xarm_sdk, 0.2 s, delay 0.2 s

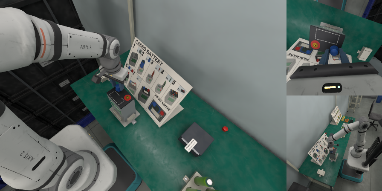R 412 133 1013, 0 0 -100, -28 96 0, 33. Base. Camera 228 -207 1537, 37 35 -86, 69 -73 0
arm.set_servo_cartesian([411.6, 133.0, 1013.2, -179.8, 0.0, -163.5])
arm.set_gripper_position(258)
base.move(0.0, 0.0, 0.0)

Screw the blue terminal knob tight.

arm.set_servo_cartesian([410.8, 132.6, 1013.1, -179.9, 0.0, -112.6])
base.move(0.1, 0.0, 0.0)
